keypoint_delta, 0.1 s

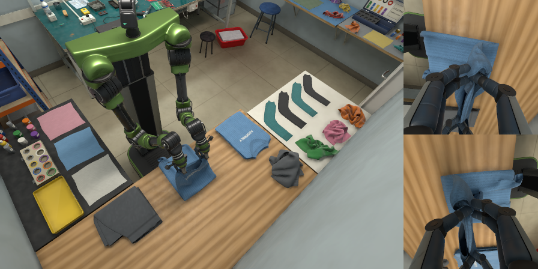R -46 1170 507, 0 100 1, -63 -1 78, 0, tips 0 -6 142, 12 8 144, -12 7 144. L 76 1170 598, 0 100 1, 69 0 -73, 0, tips 0 6 142, 12 -9 145, -12 -7 144. Base. Camera 2160, 6 84 54, 100 -7 0

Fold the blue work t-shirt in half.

R491510511499499501499499501t500515492i500488494m500487494 L491509511499499501499499501t500485492i500515493m500512494 B500500500
